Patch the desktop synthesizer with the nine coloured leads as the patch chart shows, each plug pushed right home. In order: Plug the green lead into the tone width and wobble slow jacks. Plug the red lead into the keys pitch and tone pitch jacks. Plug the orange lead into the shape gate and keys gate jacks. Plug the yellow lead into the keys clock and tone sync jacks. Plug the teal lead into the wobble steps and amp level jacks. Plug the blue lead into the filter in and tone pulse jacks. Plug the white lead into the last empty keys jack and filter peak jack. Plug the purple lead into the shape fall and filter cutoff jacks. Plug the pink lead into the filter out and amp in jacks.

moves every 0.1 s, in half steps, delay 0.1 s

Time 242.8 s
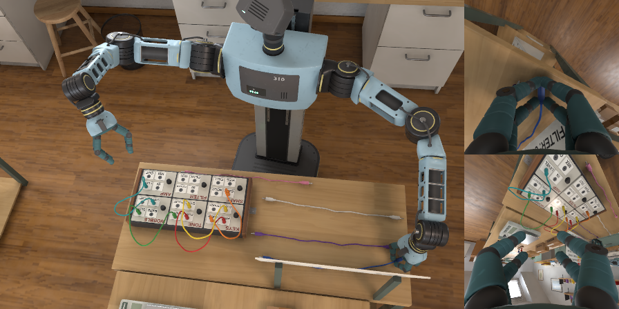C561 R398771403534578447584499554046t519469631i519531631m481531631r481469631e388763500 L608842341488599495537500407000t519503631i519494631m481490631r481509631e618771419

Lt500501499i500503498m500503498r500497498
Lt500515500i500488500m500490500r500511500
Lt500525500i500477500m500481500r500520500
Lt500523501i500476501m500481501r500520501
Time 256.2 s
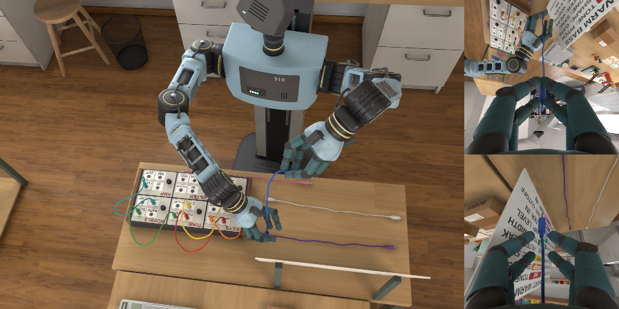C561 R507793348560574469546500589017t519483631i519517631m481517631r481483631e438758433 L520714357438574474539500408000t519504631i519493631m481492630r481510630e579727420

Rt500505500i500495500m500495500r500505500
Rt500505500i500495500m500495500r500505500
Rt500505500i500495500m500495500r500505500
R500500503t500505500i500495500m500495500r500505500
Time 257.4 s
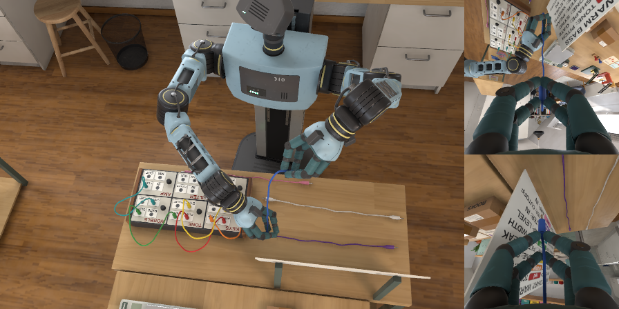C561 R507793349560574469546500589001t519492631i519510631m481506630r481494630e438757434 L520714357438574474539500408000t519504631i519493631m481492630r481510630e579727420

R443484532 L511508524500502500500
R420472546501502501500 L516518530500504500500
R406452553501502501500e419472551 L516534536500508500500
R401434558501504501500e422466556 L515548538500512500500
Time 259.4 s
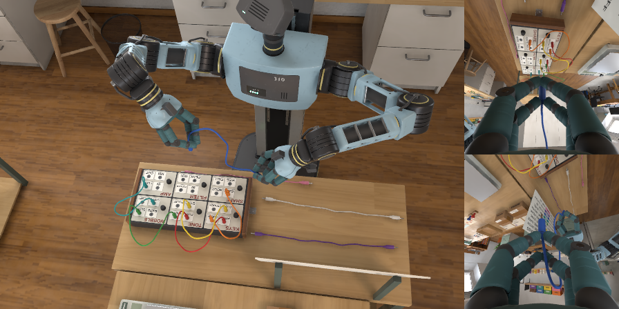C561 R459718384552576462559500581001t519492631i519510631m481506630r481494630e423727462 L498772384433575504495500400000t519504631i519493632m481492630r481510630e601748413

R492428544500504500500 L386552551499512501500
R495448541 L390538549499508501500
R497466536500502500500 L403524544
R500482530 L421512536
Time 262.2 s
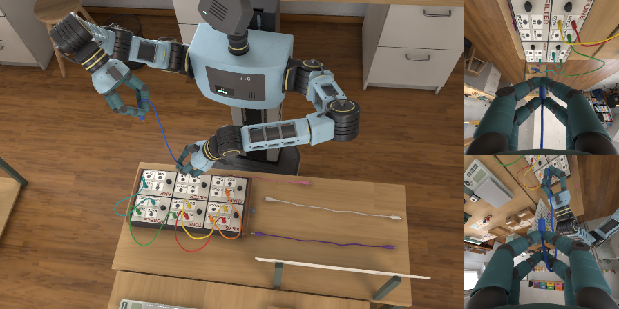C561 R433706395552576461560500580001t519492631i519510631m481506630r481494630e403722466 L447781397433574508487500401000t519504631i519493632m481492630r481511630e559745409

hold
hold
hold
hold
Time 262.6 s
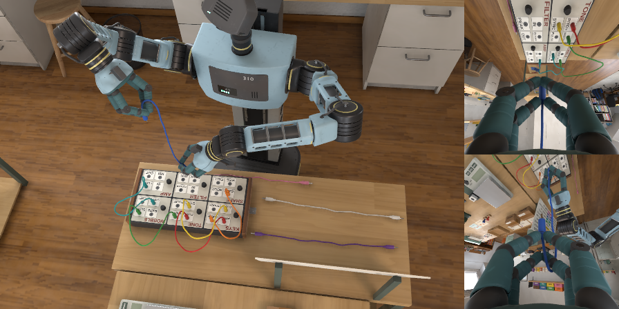C561 R433706395552576461560500580001t519492631i519510631m481506630r481494630e403722466 L447781397434574508487500401000t519504631i519493632m481492630r481511630e559745409

hold
hold
hold
hold
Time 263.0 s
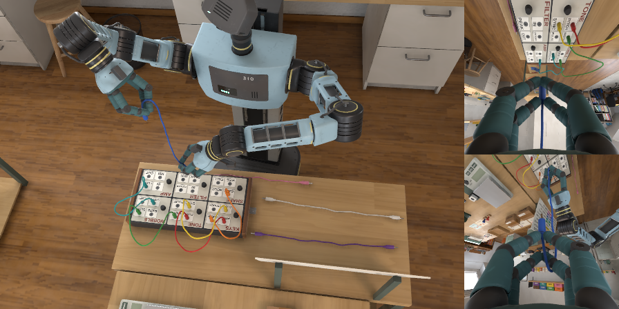C561 R434706395551576461560500580001t519492631i519510631m481506630r481494630e403722466 L447781397433574508487500401000t519504631i519493632m481492630r481511630e558745409

Lm500511495
Lt500497498i500508495m500505497r500494497
Lt500511500i500494499m500493500r500505500
Lt500520500i500483500m500483501r500514501
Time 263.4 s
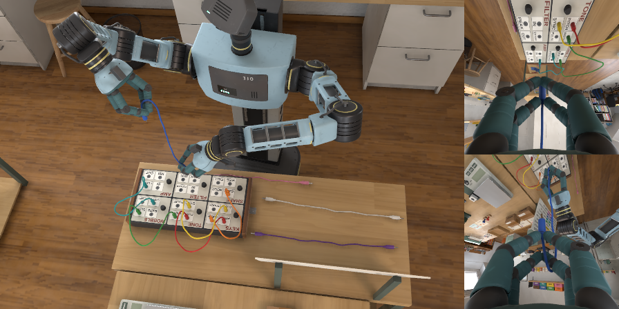C561 R434706395551576461560500580001t519492631i519510631m481506630r481494630e403722466 L447781397433574508487500401000t519506631i519492631m481491630r481511630e558745409

Lt500520500i500482500m500482501r500516501
Lt500513500r500512501
Li500493500m500494500
Lr500502500
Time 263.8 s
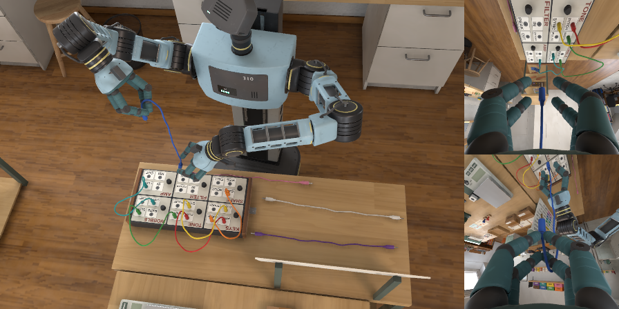C561 R434706395552576461560500580001t519492631i519510631m481506630r481494630e403722466 L447781397433574508487500401033t519525631i519476631m481475631r481525631e558745409

L500498503
L496488504
L492478506
L489470506
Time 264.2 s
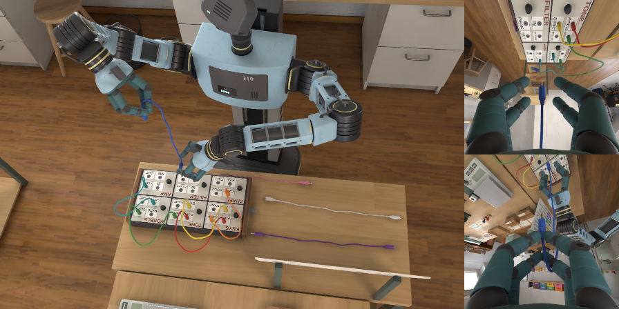C561 R434706395551576461560500580001t519492631i519510631m481506630r481494630e403722466 L447780397433574508487500401035t519526631i519475631m481474631r481526631e558745409

L487470505
L490478505
hold
hold
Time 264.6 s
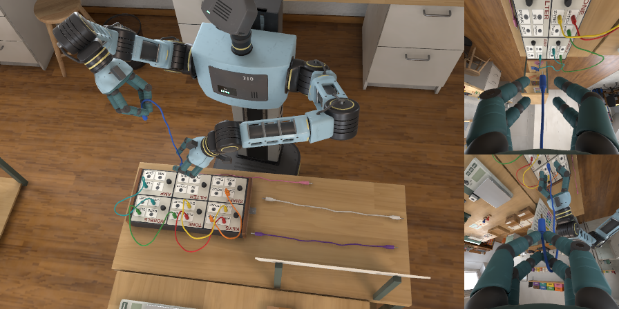C561 R434706395551576461560500580001t519492631i519510631m481506630r481494630e403722466 L445776397434574508487500401035t519526631i519475631m481474631r481526631e556743410

hold
L500496503502500507500t500495500i500505500m500505500r500495500
L497494503502500515500
L496492502502500521500t500495500i500505500m500505500r500495500
L494490500503500527500i500504499m500504499r500496499
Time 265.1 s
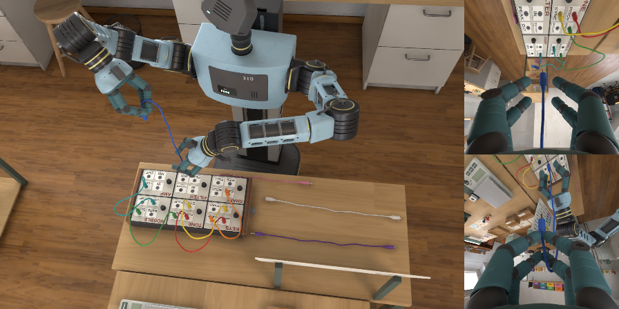C561 R433706395552576461560500580001t519492631i519510631m481506630r481494630e403722466 L444776398430571509487500401027t519522631i519478631m481478631r481523631e557745409

L496490502503500524500t500495498i500509497m500509497r500491497
L496490502502500521500t500499500i500501500m500501500r500499500
Li500498501
L499496501502500507500t500502501
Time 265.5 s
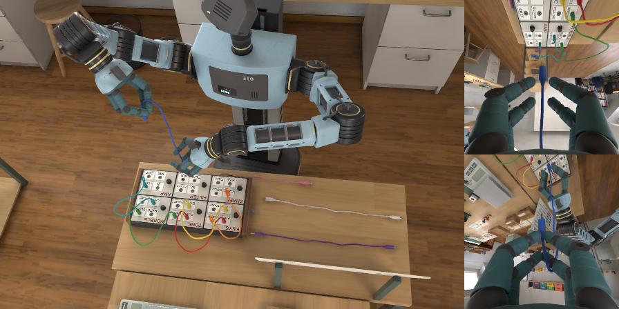C561 R434706395552576461560500580001t519492631i519510631m481506630r481494630e403722466 L443774397422562510487500401018t519518630i519484630m481483630r481517630e560748408

L501498501
Li500499500
hold
hold
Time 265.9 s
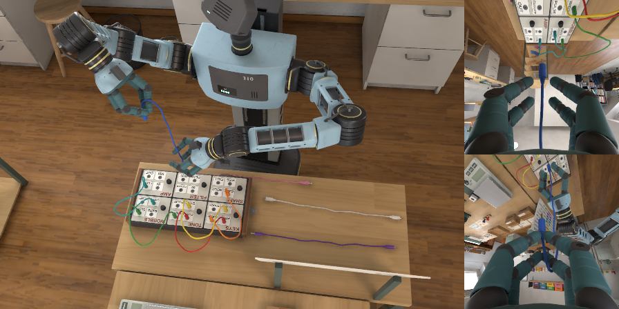C561 R434706395552576461560500580001t519492631i519510631m481506630r481494630e403722466 L443774397420560510487500401024t519520631i519480631m481481631r481520631e561749408

L503500503499502499500t500495500i500505500m500505500r500496500
L503502503
Li500505500m500505500r500496500
Lt500495500i500505500m500505500r500496500
Lt500495500i500505500m500505500r500496500
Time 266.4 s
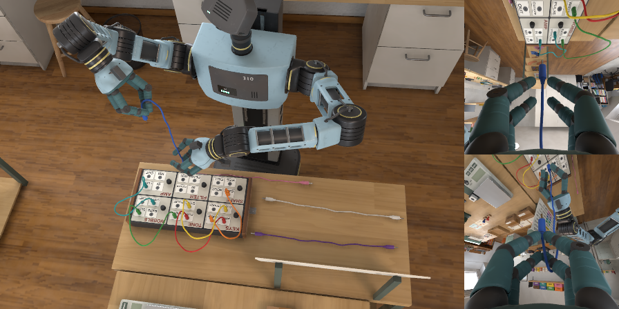C561 R434706395551576461560500580001t519492631i519510631m481506630r481494630e403722466 L443774397421560511487500401015t519515631i519484631m481485631r481516631e561749408

Lt500495500i500505500m500505500r500496500
Lt500495500i500505500m500505500r500496500
Lt500495500i500505500m500505500r500496500
Lt500501500i500500499m500505500r500496500
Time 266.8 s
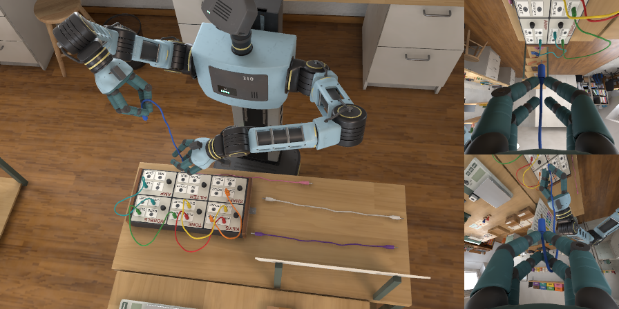C561 R434706395551576461560500580001t519492631i519510631m481506630r481494630e403722466 L443774397421560511487500401005t519510631i519489631m481490631r481512631e561749408

Li500500499m500504500r500496500
Lr500496500
Lr500495500
Lt500497499i500504499m500504498r500497499
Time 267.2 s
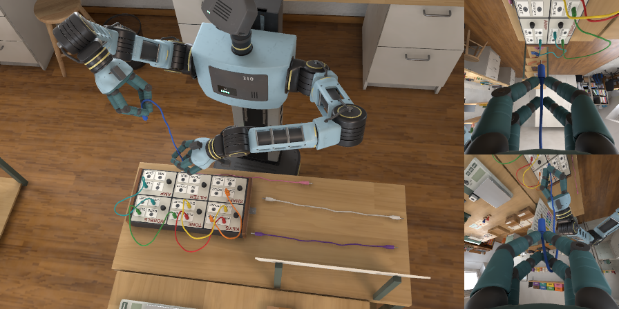C561 R434706395551576461560500580001t519492631i519510631m481506630r481494630e403722466 L443774397421560511487500401006t519511631i519489631m481494631r481508631e561749408

Lt500493498i500509497m500509496r500492496
Lt500490496i500513494m500514493r500488493
Li500513494
hold
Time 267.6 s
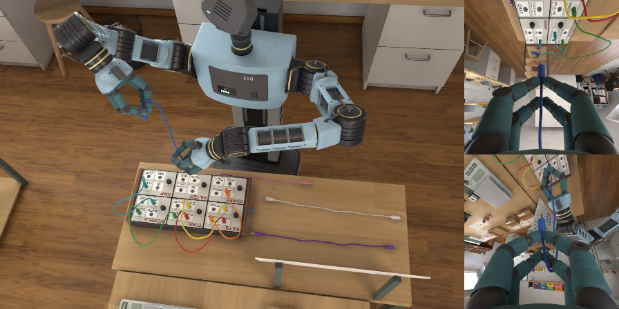C561 R434706395551576461560500580001t519492631i519510631m481506630r481494630e403722466 L443774397421560511487500401002t519509631i519491630m481495631r481507631e561749408

hold
hold
R500524500500508500500 L500504503501492496500
R500550494500518500500 L499508504501486493500
R495586490500530500500 L497512506501476490500
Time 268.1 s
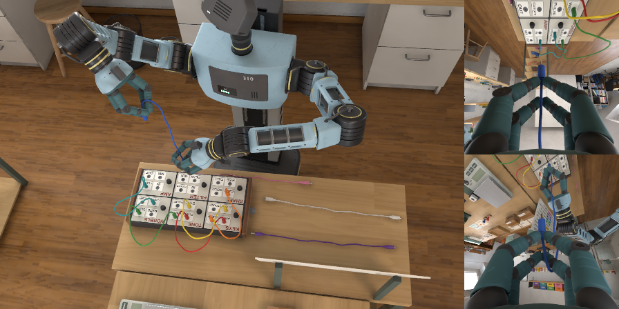C561 R434706395551577461561500579001t519492631i519510631m481506630r481494630e402723466 L443774397421561510487500401002t519509631i519491630m481495631r481507630e561749408

R494610489500536500500e408542551 L496516507501470487500
R495630487499542499500e413546554 L495520509501464484500
R498640485499546499500e429544552 L495522509502460483500
R498646482499548499500e443540542 L496524507501458482500
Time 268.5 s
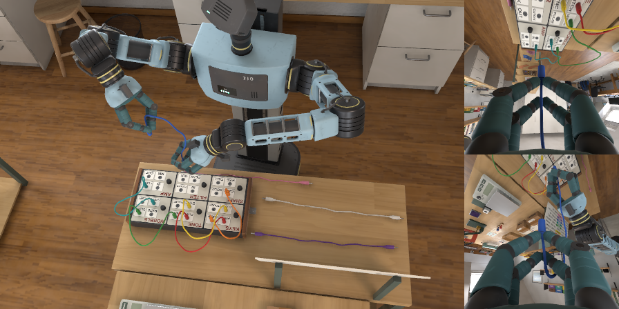C561 R433722392542577452575500566001t519492631i519510631m481506630r481494630e387729474 L442777398425566499503501400002t519509631i519491630m481495631r481507630e559741411

R498648482500548500500e456534533 L496524504501456482500
R498648482500548500500e469526523 L496524504501456482500
R498648482500548500500e479520514 L496526504502458483500
R498638482500546500500e490512505 L497534506501462484500
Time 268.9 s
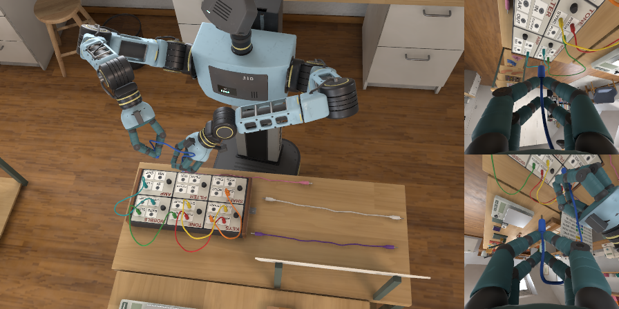C561 R432746388528576441590501543001t519492631i519510631m481506630r481494630e379735480 L441781398434573482526501404002t519509631i519491630m481496631r481507630e553730418

R499626483500542500500e498506496 L499546504501470487500
R499602486500534500500e504502490 L500564503500480492500
R501578490500526500500e505500488 L501578501500488494500
R501548496500516500500e504498490 L503592503e451492512
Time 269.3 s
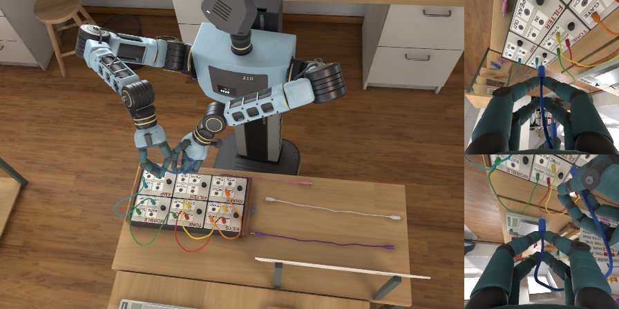C561 R430769385512576436598500518001t519492631i519510631m481506630r481494630e378736480 L441790398445578471545499410002t519509631i519491630m481496631r481507630e543724425

L503600503e445494512
L503600503500498500500e440496516
L504598504e441506508
L504582504e455516496
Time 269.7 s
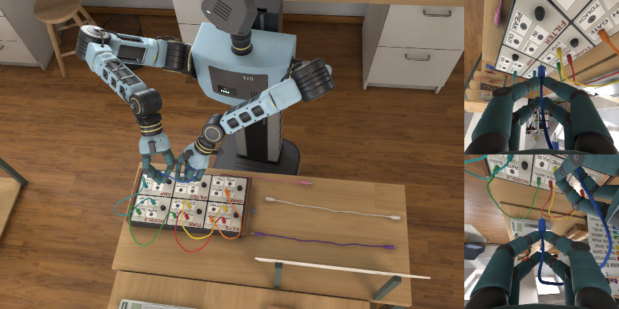C561 R430774384509576436599500513001t519492631i519510631m481506630r481494630e378736479 L441805398446579470546498411002t519509630i519491630m481496631r481507630e536723427

L504566504e469524483
L504540504e485520481
L503520503e494512486
L503506503e497506494
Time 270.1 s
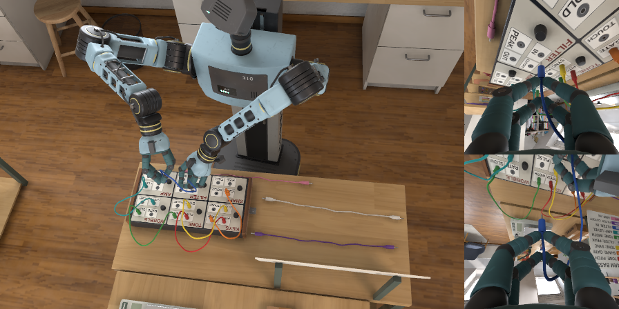C561 R430774384509576436599500513001t519492631i519510631m481506630r481494630e378736479 L441817398446579470547498412002t519509631i519491630m481496631r481507630e530725425

hold
hold
hold
hold
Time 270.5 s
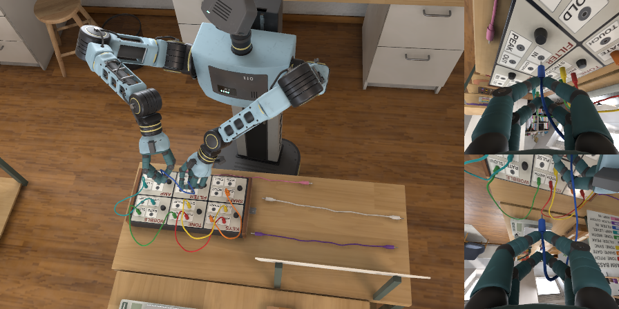C561 R430774384509576436599500513001t519492631i519510631m481506630r481494630e378736479 L441817398446579470547498412002t519509631i519491630m481496631r481507630e529726425

hold
R504500498
hold
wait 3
R503498503 L500504500501500496500
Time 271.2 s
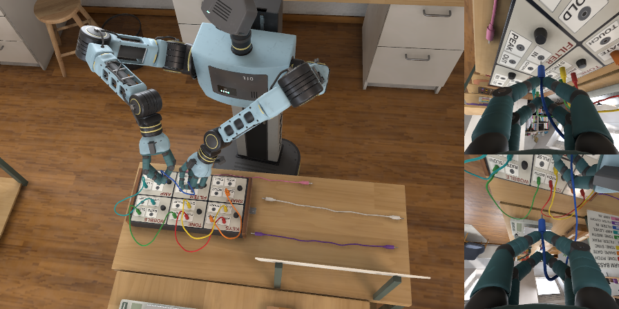C561 R430774384509576436599500513001t519492631i519510631m481506630r481494630e378736479 L441817398446579470547498412002t519509631i519491630m481496631r481507630e529726425

L500508500502500491500
L499512501e484508496
L501514501e486504501
L501512501e487502502
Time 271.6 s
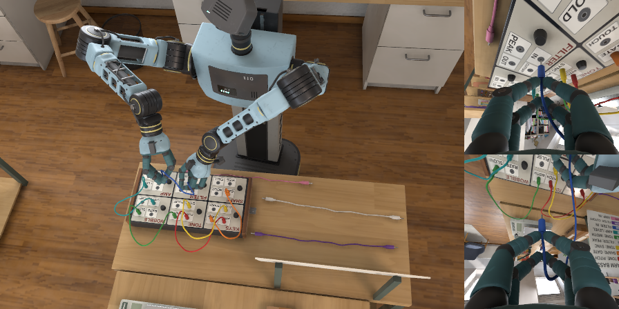C561 R430774384509576436599500513001t519492631i519510631m481506630r481494630e378736479 L440819398449581471547498412002t519509631i519491630m481496631r481507630e528727424

Le494502500
hold
L503500503
hold
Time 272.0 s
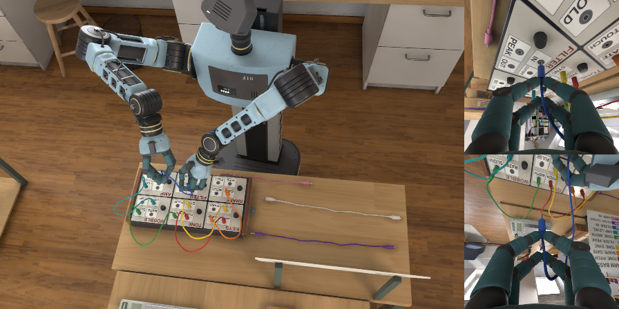C561 R430774384509576436599500513001t519492631i519510631m481506630r481494630e378736479 L440820398449581471547497412002t519509631i519491630m481495631r481507630e527727425

hold
L501506501
L501514501e498512487
L501522501e498518482
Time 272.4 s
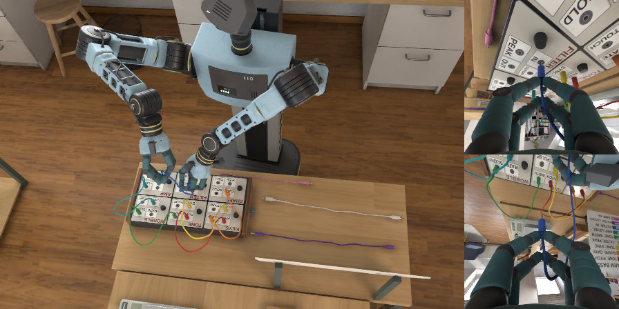C561 R430774384509576436599500513001t519492631i519510631m481506630r481494630e378736479 L440820398449581471547497412001t519509630i519491630m481495631r481507630e527727425

L501526501e499524477
L501526499e498524479
L501528499e496526478
L500524497t500493497i500511496m500512494r500489495e495522482
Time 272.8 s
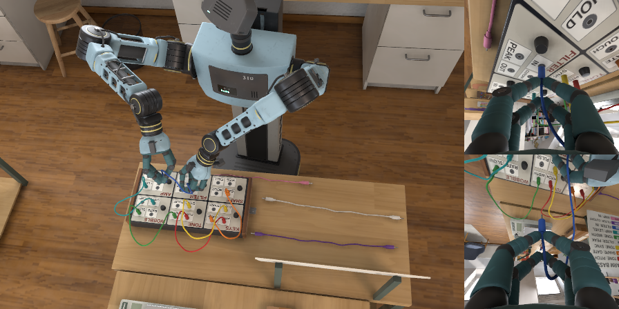C561 R431774384509576435599500513001t519492631i519510631m481506630r481494630e378736479 L440823398449581471546497411001t518509630i519491630m481496631r481507630e527729422

Lt500494498i500509497m500510495r500491496
Lt501495499i500507498m500508496r500493497
hold
hold
